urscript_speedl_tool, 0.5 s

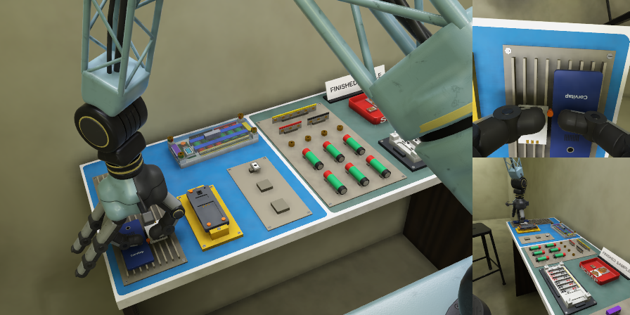R -214 652 588, 0 100 0, -92 1 -40, 12, tips 0 -18 157, 30 124 157, 0 17 160, -30 123 158. Base. Camera 670, -4 62 78, 100 7 0

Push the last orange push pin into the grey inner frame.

speedl(in_tool([0.000, 0.000, 0.003, 0.00, 0.00, 0.00]), a=5)
rq_move(255)
set_thumb([0.000, 0.012, 0.000])
set_index([0.000, 0.000, 0.000])
set_middle([0.000, -0.017, 0.000])
set_ring([0.000, 0.000, 0.000])
set_base([0.000, 0.000, 0.000])
